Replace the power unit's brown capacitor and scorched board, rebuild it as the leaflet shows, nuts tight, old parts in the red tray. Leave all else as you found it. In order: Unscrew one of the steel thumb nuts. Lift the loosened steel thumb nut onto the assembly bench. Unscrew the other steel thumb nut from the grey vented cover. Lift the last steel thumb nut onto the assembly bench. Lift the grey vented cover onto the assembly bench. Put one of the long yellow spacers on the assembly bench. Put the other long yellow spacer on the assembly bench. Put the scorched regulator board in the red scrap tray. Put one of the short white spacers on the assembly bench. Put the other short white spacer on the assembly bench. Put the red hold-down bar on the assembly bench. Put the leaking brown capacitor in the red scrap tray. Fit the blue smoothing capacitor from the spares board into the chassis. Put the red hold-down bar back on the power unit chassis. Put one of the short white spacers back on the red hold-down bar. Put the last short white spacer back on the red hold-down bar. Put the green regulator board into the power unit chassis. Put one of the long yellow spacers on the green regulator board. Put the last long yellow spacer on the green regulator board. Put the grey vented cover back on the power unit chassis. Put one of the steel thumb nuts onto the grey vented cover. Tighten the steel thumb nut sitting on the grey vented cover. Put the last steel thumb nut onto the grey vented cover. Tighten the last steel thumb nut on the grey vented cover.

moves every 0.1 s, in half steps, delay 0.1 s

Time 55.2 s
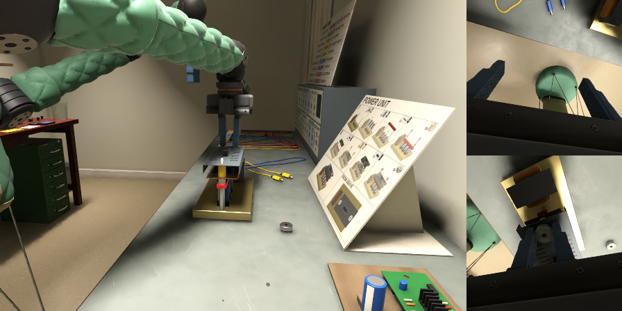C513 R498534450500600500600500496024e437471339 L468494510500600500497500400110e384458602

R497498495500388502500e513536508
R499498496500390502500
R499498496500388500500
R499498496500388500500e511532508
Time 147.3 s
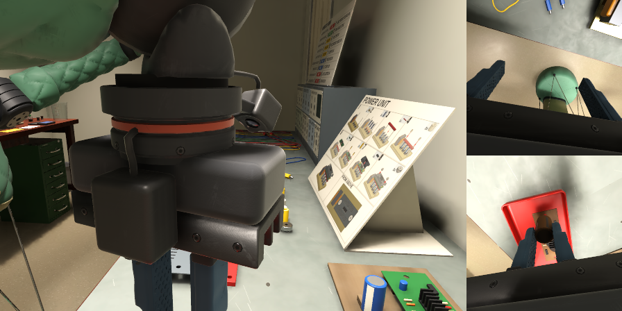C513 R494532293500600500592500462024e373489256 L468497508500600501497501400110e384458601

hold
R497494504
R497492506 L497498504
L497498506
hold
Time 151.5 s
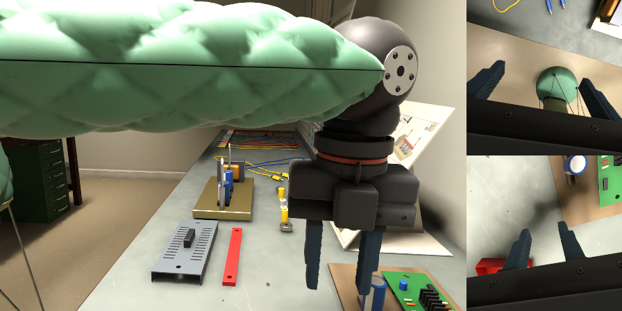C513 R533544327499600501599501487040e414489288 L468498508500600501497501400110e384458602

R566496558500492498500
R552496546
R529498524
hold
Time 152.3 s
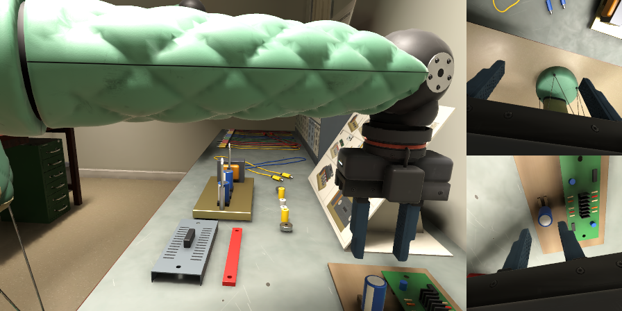C513 R547544338500600500600500492040e424489302 L468497508500600501497501400110e384458602

R498498498
R497498495
hold
hold
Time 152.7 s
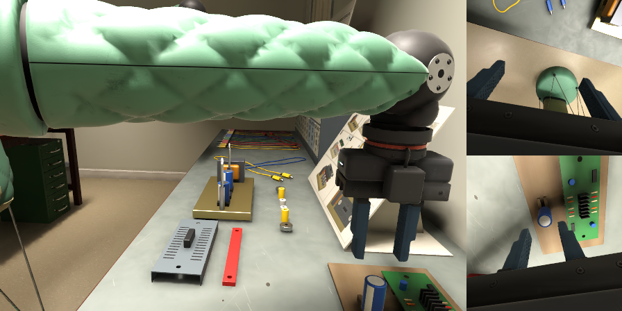C513 R547544338500600500600500492040e424489301 L468498509500600501497501400110e384458602

hold
R500516500
R502536502
R500548502
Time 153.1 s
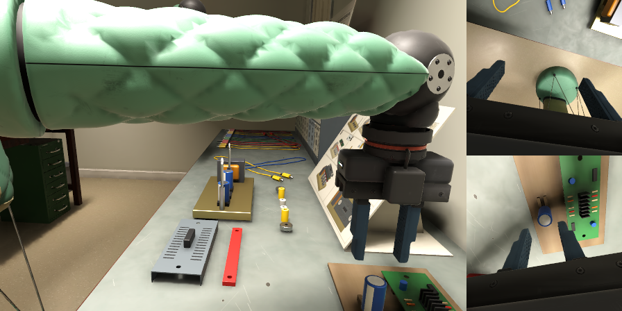C513 R547545338500600500600500492040e424490301 L468497509500600501497501400110e384458602

R498544500
R496534497
R498520500
R498508500
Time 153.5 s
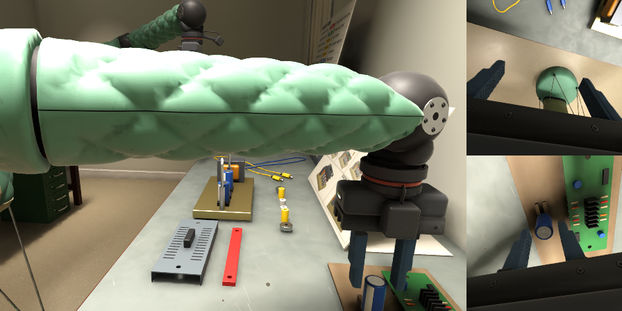C513 R547555338500600500600500492040e425494301 L468498508500600501497501400110e384458602

hold
hold
R498496500500500500460
hold
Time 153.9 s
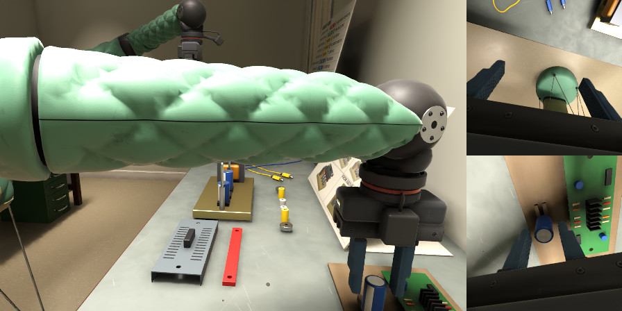C513 R547556338500600500600500492040e425495301 L468498508500600501497501400110e384458602

hold
hold
hold
hold
R496468499
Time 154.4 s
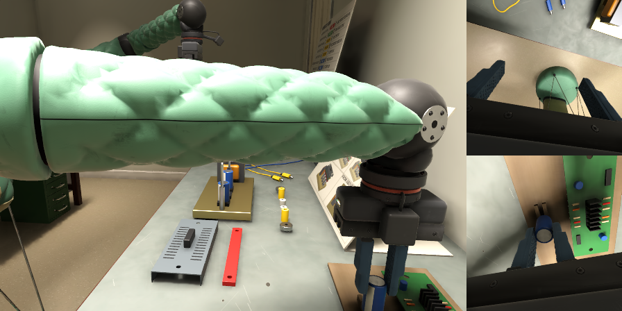C513 R547556338500600500600500492024e425495301 L468498508500600501497501400110e384458602

R496436499
R498404500
R496392501e513456532
R490384513e509452532
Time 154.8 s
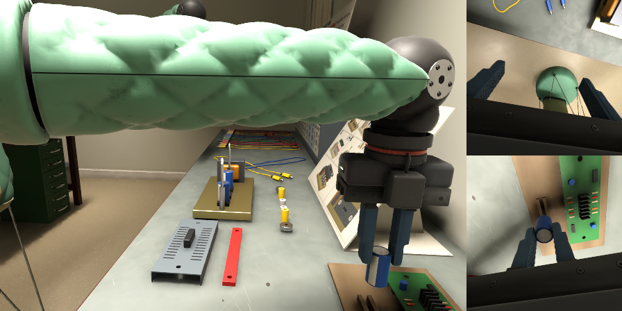C513 R547543338500600500600500492024e425490302 L468498508500600501497501400110e384458602

R484388526
R471408548
R459426569
R451454586
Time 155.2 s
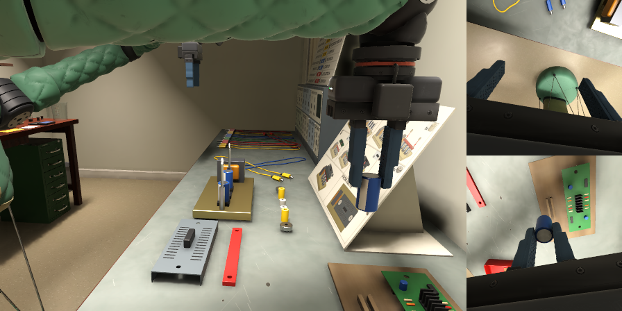C513 R543521346500600500600500492024e423479304 L468498509500600501497501400110e384458602

R446476595
R443492599
R443496599e510494518
R445496599e513490524
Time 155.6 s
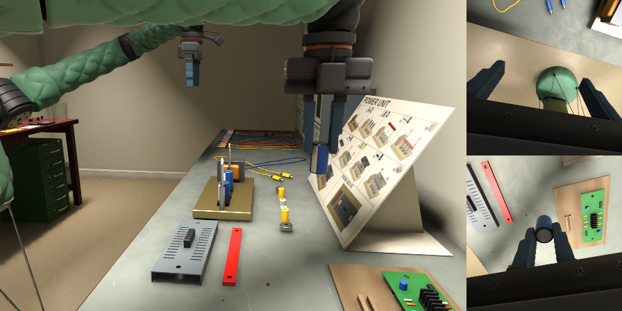C513 R531517369500600500600500492024e422474304 L468498509500600501497501400110e384458602

R443496601
R443498599
R443498599
R443498597
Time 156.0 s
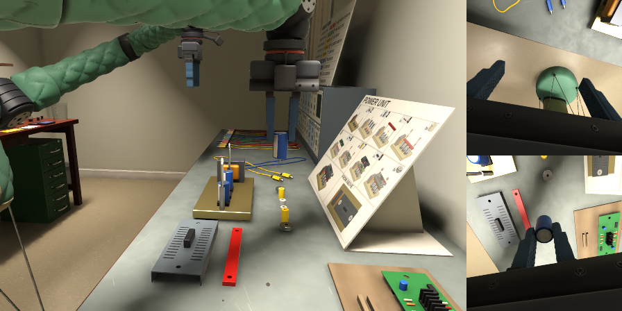C513 R521517388500600500600500492024e422472306 L468498509500600501497501400110e384458602

R443498599e522492542
R443498599
R443498599
R443508599500500500500
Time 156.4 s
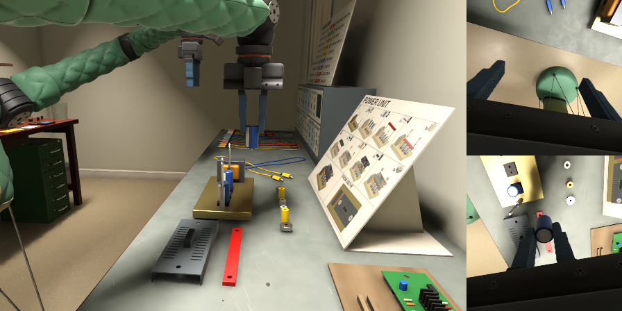C513 R509517409500600500600500492024e425469312 L468498509500600501497501400110e384458602

R446520591
R454548578e528518545
R463572561e527530536
R477580535e523536524
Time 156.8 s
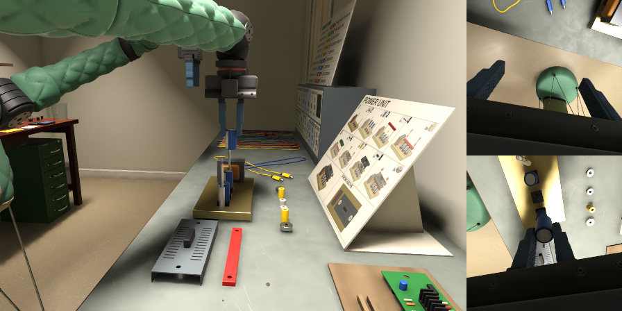C513 R499525428500600499600500492024e429469320 L468498509500600501497501400110e384458601

R488570514e518538513
R495538503
hold
hold
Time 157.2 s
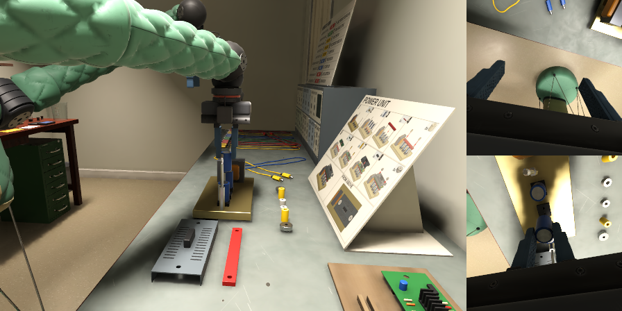C513 R497537431500600500600500492024e432474322 L468498508500600501497501400110e384458601

hold
R498498498
hold
R499498496
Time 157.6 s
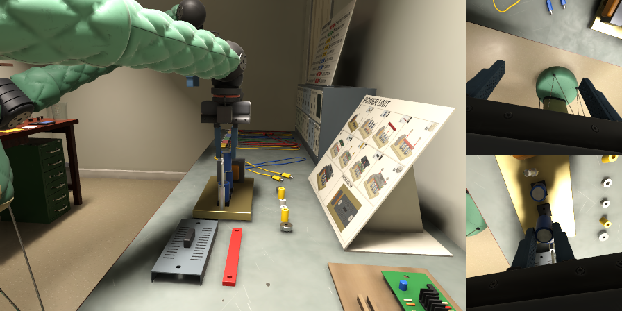C513 R497537431500600500600500492024e432474322 L468498509500600501497501400110e384458602

hold
hold
hold
R498516498
R499538496
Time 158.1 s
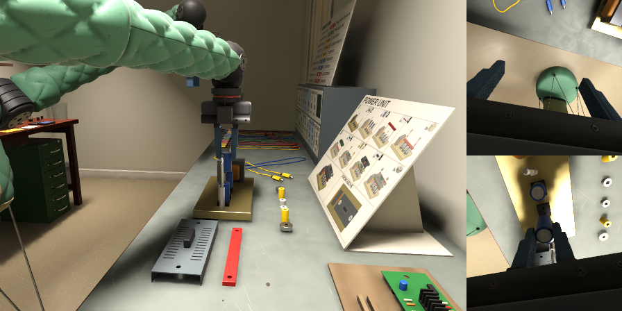C513 R497537431500600500600500492024e432475322 L468498509500600501497501400110e384458601

R499552496
R498550498
R496536499
R498514500
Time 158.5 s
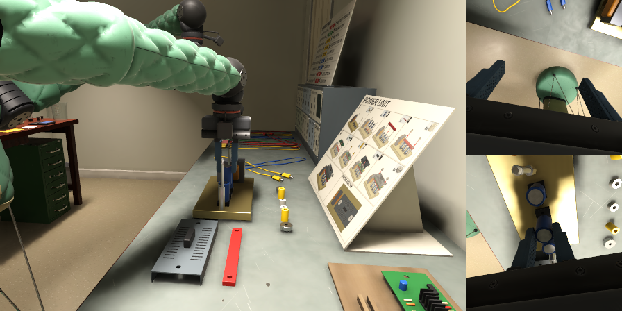C513 R497547431500600500600500492024e433479322 L468498509500600501497501400110e384458601

hold
R498498498
hold
hold
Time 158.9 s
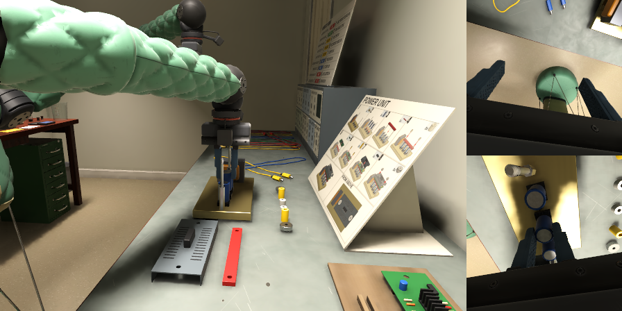C513 R497549431500600500600500492024e433480322 L468498509500600501497501400110e384458602

hold
hold
R496494499
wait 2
R498496500
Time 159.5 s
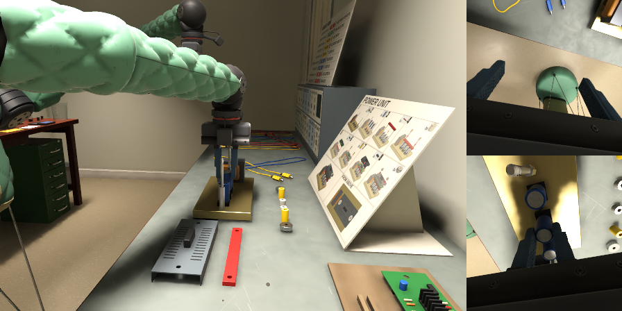C513 R497549431500600500600500492024e433480321 L468498509500600501497501400110e384458601

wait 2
R498500498
R498504498
R498504498
R496504499
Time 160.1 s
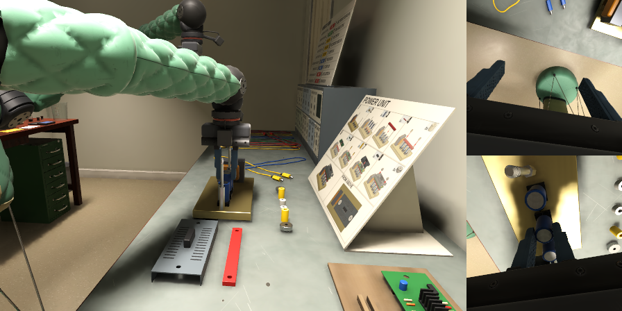C513 R497550431500600500600500492024e433481322 L468498509500600501497501400110e384458601

R498510498
R498518498
R498524498
R498530498
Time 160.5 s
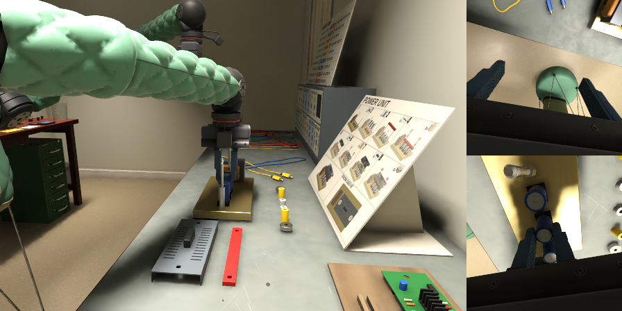C513 R497551431500600500600500492024e434481322 L467497509500600501497501400110e384458601

R498528498
hold
hold
hold
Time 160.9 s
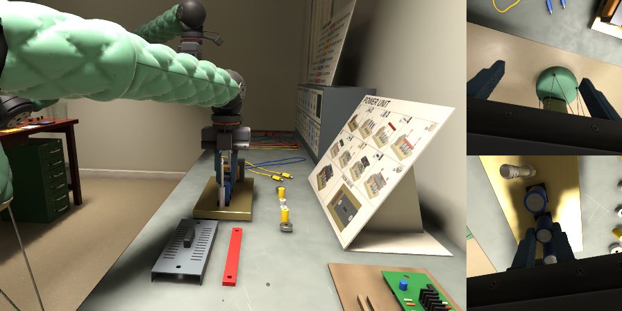C513 R497552431500600500600500492024e434482322 L468498509500600501497501400110e384458601

R498514498
R498506498
R498500498
R498492498
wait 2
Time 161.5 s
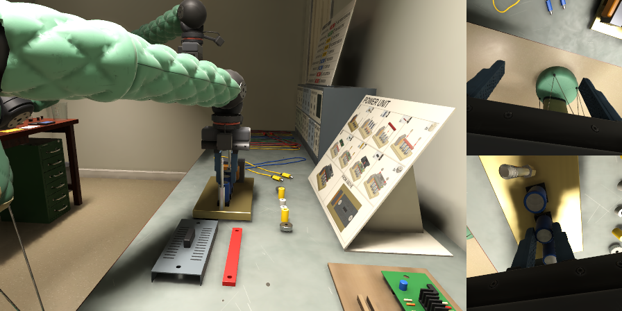C513 R497552431500600500600500492024e434482322 L468498509500600501497501400110e384458601

R496496497
hold
hold
hold
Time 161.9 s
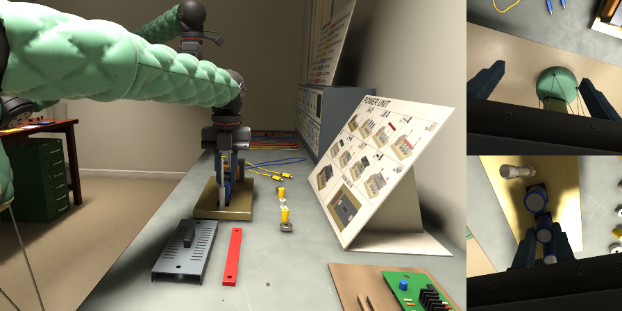C513 R497552431500600500600500492024e434482321 L468498509500600501497501400110e384458602

R498496498500500500500
hold
hold
hold
R498496498500500500516
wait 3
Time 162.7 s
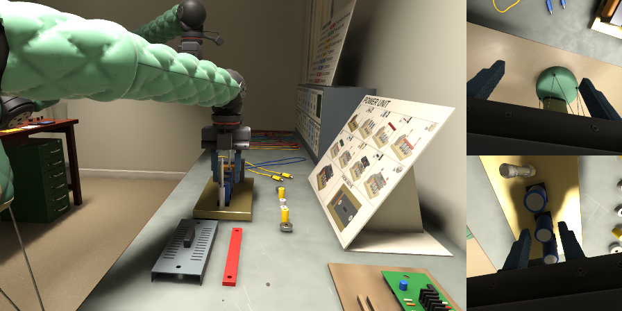C513 R497552431500600500600500492040e434482321 L468498509500600501497501400110e384458601

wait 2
R496476499
R496454497
R498432498
R498422498
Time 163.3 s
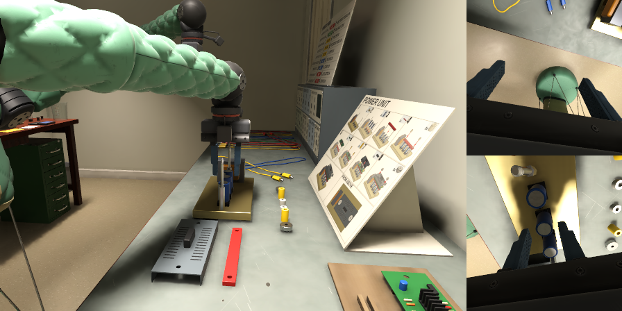C513 R497546431500600500600500492040e433480321 L468498509500600501497501400110e384458601

R498416500
R497422493500500500494e496470512
R502438460
R505458422
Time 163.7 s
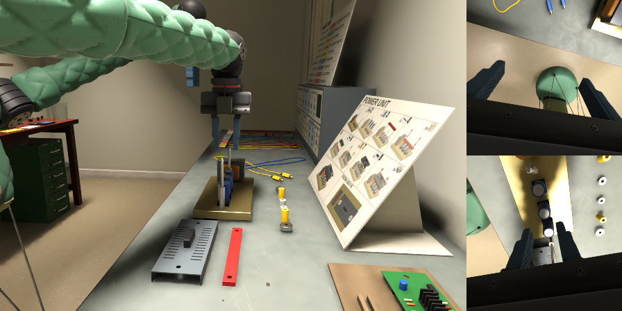C513 R497530430500600500600500492034e431473322 L468498509500600501497501400110e384458601

R509478398
R509488398
R507496396500502500500e472512445
R507498400
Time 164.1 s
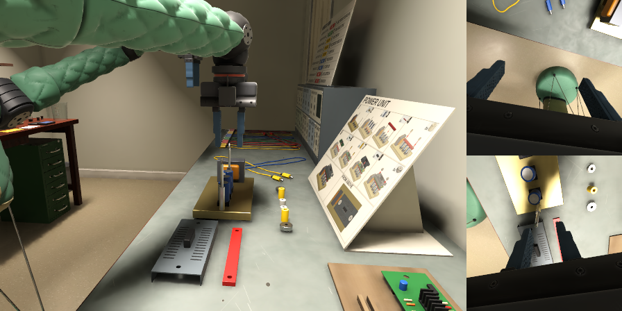C513 R499526409500600500600500492034e424473309 L468497508500600501497501400110e384458601

R507504400
R509516398
R508540408
R507562424e485538465
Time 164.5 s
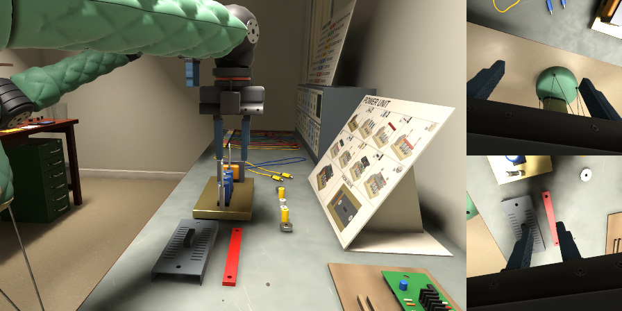C513 R501530387500600500600500491034e415477293 L468497509500600501497501400110e384458602

R503580450e497538481
R500588472
R498584490
R499562496
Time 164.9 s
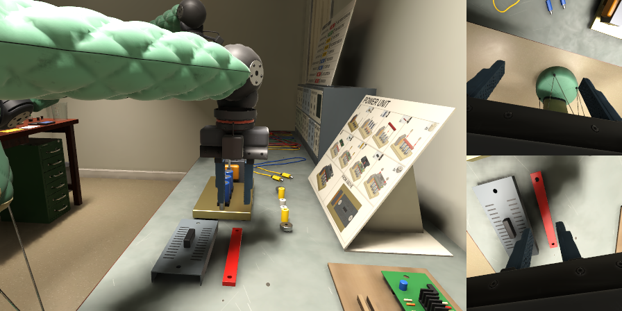C513 R502548380500600500600500491034e413485288 L468498509500600501497501400110e384458602

R498534498
hold
hold
hold
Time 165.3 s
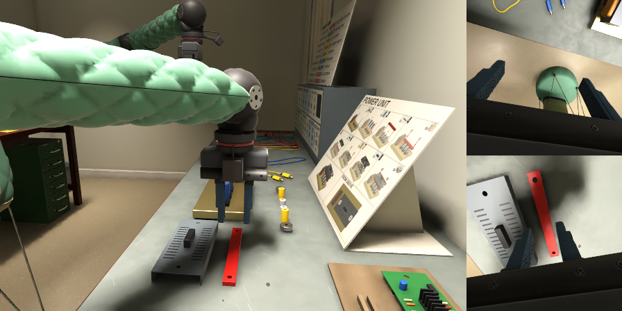C513 R502553379500600500600500491034e414487288 L468498508500600501497501400110e384458602

hold
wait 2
R500498500
hold
hold
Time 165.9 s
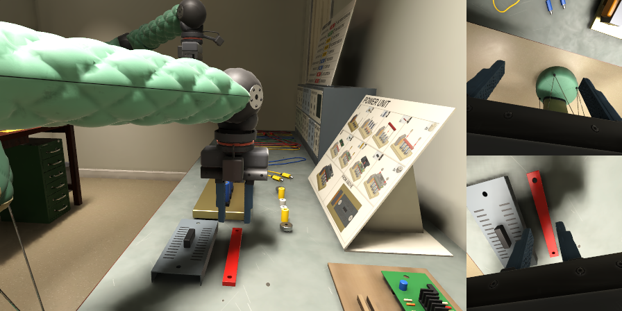C513 R502553380500600500600500491034e414487288 L468498509500600501497501400110e384458602

hold
R498520498
R498544498500498500500
R496558497e515528510
R498556498
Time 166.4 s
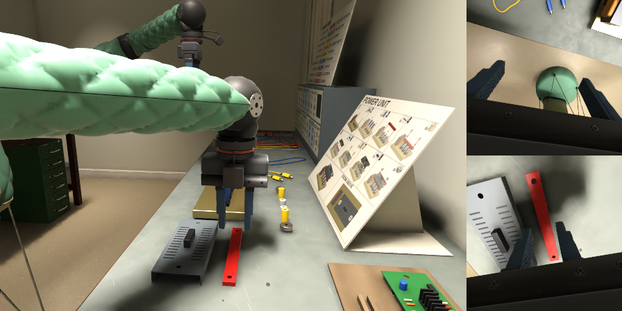C513 R502557379500600500600500491034e414490288 L468498509500600501497501400110e384458602

R498540498
R498522498
R498508500
hold
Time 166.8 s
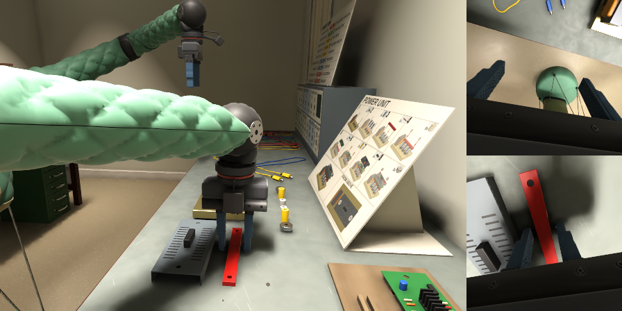C513 R502567379500600500600500492034e415493288 L468498509500600501497501400110e384458602

hold
R498498498500500500466
hold
hold
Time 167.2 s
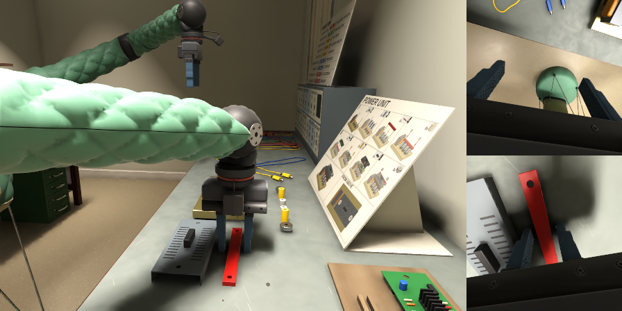C513 R502567379500600500600500492033e415493288 L468498509500600501497501400110e384458602

hold
hold
hold
R498484500
R498468500
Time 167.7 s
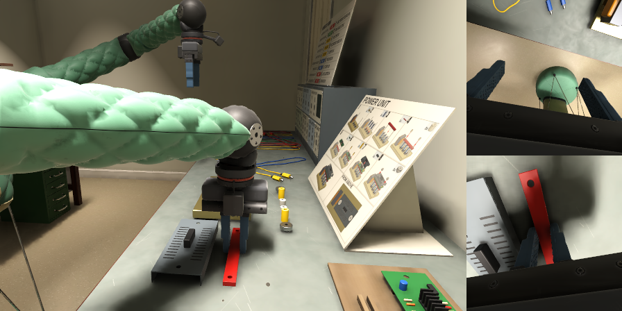C513 R502567379500600500600500492019e415493288 L468498509500600501497501400110e384458602

R496452499
R496440497
R498416498e502468510
R500396502e502458514
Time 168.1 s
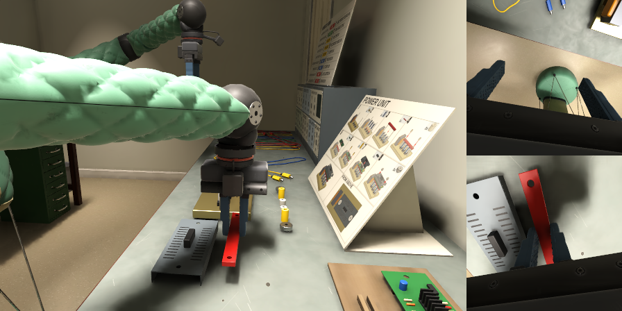C513 R502557379500600500600500492019e414490288 L468498509500600501497501400110e384458602

R496388514e507456521
R494392527e514460530
R494406554e526460546
R491426577
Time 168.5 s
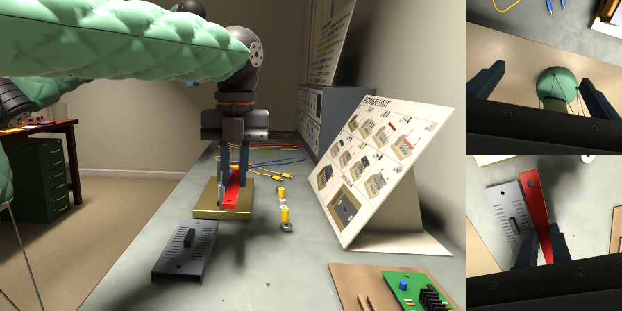C513 R502534383500600500600500492019e414480290 L468498509500600501497501400110e384458602

R490450598
R489474603
R488490611500502500500
R486496611e547490582
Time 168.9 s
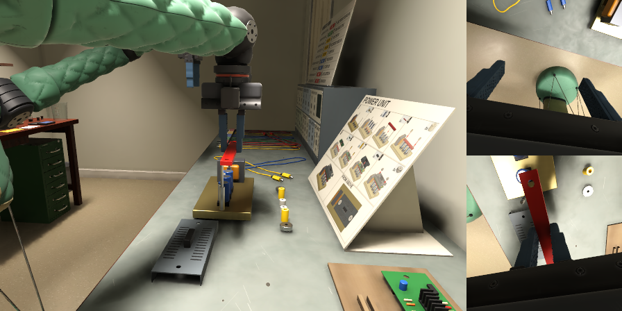C513 R500526404500600500600500492019e421474302 L468498509500600501497501400110e384458602

R486500611
R486500607
R489510587
R493512562
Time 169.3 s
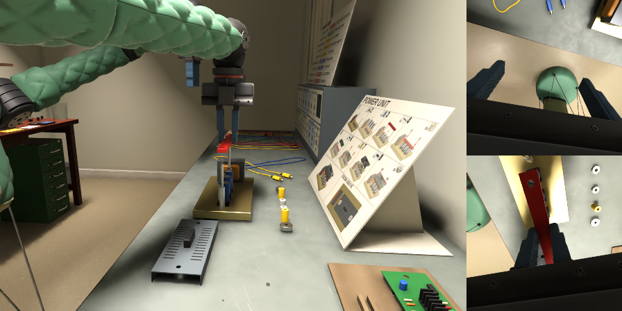C513 R498526428500600499600500491019e429471319 L468498509500600501497501400110e384458602

R495508532
hold
hold
hold
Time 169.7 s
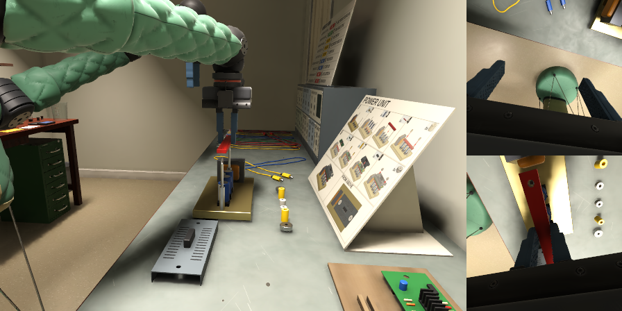C513 R497528434500600500600500491019e432472325 L468498508500600501497501400110e384458601

hold
hold
R498506498
R496514497
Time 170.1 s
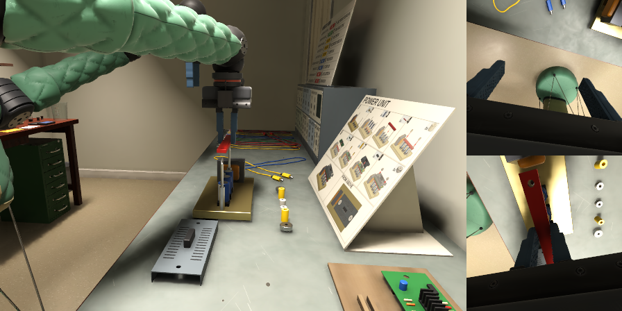C513 R497529434500600500600500491019e432472325 L468498509500600501497501400110e384458602

R496522497
R498524498e509516509
R498520498
R498510498
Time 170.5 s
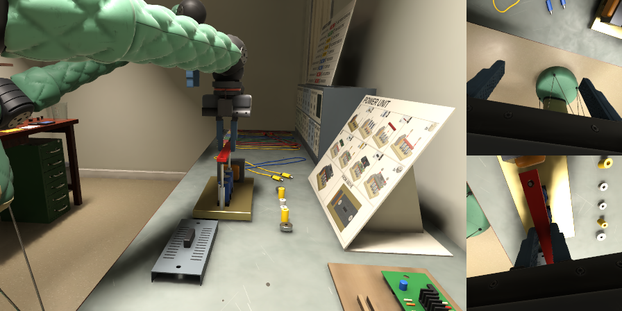C513 R497534434500600500600500491019e433474325 L468498509500600501497501400110e384458601

R496508497
R498508498
hold
hold
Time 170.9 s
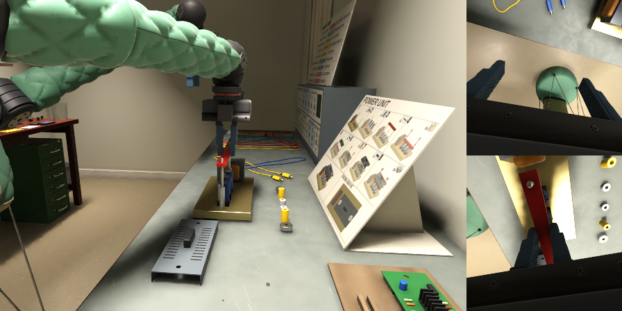C513 R497536434500600500600500491019e433475324 L468498509500600501497501400110e384458601

hold
hold
hold
R496496497
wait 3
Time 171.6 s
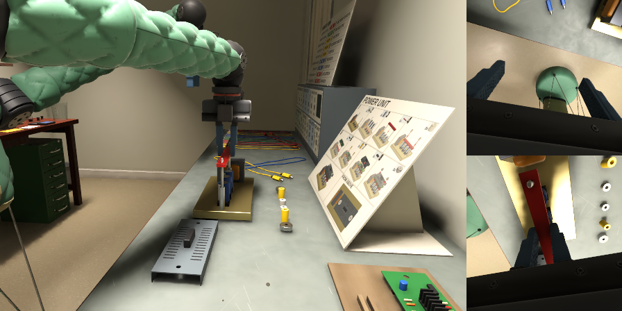C513 R497536434500600500600500491019e433475324 L468498509500600501497501400110e384458601

R498516498
R498536498
R498548498
R496544499
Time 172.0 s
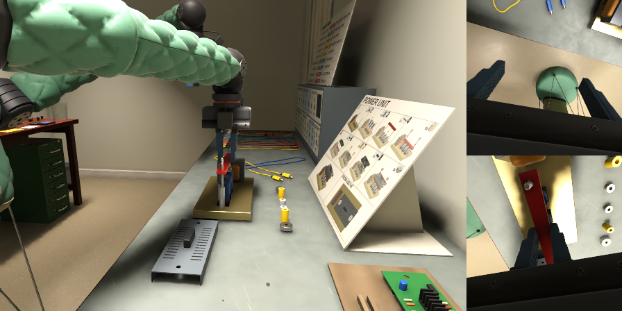C513 R497543434500600500600500491019e434478324 L468498509500600501497501400110e384458601

R496534499
R498518498
R496506497
hold
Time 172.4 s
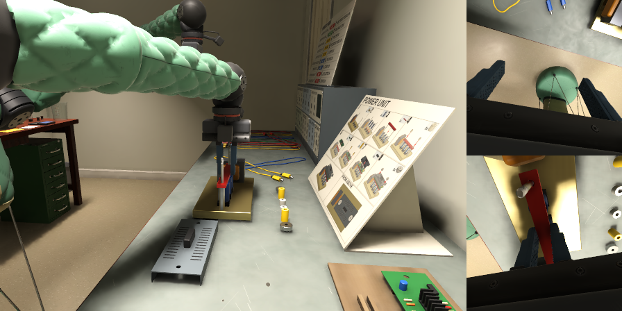C513 R497548434500600500600500491019e434481324 L468498509500600501497501400110e384458601

hold
hold
R498498498500500500515
hold
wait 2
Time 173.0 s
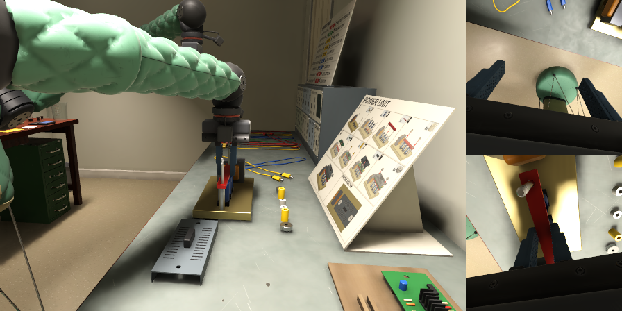C513 R497548434500600500600500491031e434481324 L468498509500600501497501400110e384458601

hold
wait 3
R498470500
R498438500e499478510
R498410498e496464514
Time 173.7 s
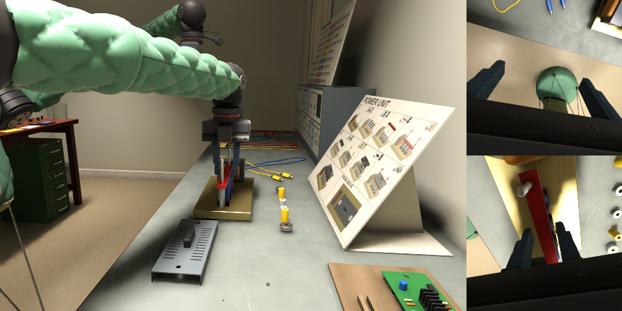C513 R497546434500600500600500491034e434480324 L468498509500600501497501400110e384458601

R502398498500500500496e496464516
R520400499e500468526
R549412499e506474539
R579444498
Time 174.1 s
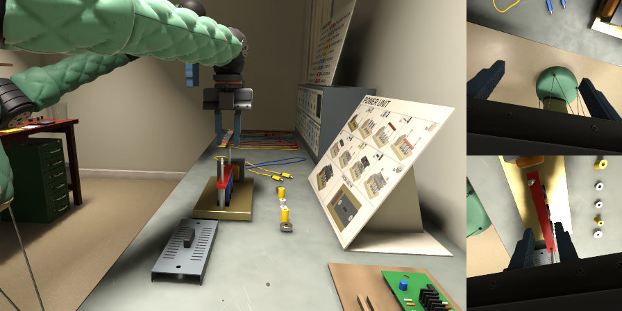C513 R500525434500600500600500491030e433469328 L468497509500600501497501400110e384458601

R600482497
R608514496
R602534497
R581562498
